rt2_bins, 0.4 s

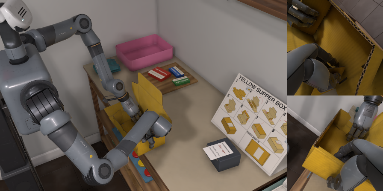R 476 -145 43, 0 1 -100, 1 100 1, 30, tips 17 27 122, 26 73 125, 6 75 125, -15 78 121. L 503 86 35, 31 33 -89, -18 94 29, 8, tips 19 -45 120, 27 -82 129, 6 -56 126, -13 -50 120. Base. Camera 38 -1065 1123, 34 72 -61, 88 -46 -6

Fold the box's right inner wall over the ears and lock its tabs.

0 129 127 128 126 128 128 233 129 134 127 127 124 127 128 126 127 128 127 128 128 128 128 128 128 128 255 128 128 128 128 128 128 128 128 128 128 128 128 128 128 128
